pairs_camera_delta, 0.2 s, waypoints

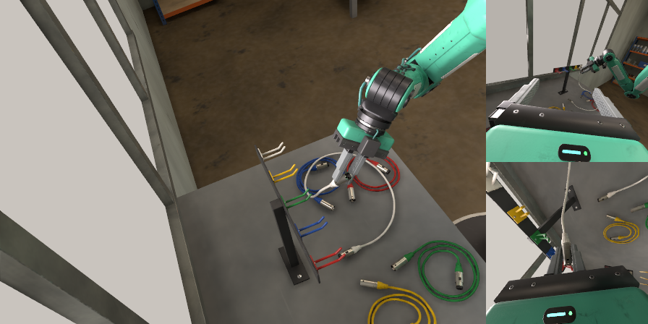R 220 32 869, -33 84 43, 94 24 24, 18. L 550 168 487, -85 -17 50, 43 -77 47, 110. Camera 1882, -22 -62 -76

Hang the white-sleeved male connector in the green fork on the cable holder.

R: position x=-11 y=-5 z=-7 rotation rx=-4.8 ry=+6.5 rz=+3.4 grip=-18 | L: position x=+0 y=+0 z=+0 rotation rx=+0.0 ry=+0.0 rz=+0.1
